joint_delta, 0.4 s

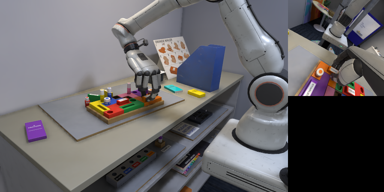R joints -1 29 90 -33 122 150, 505 19 818, -2 1 -100, -97 22 2, 19, tips 22 45 176, 34 85 178, 9 86 178, -15 61 79, -31 60 73. Torso joints 359. Base. Camera 13 748 1158, 53 -76 -36, -81 -58 3

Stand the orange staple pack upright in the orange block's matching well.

R500500500500500500519t500489500i500509500m500508500r501496507l501497506 B500500500
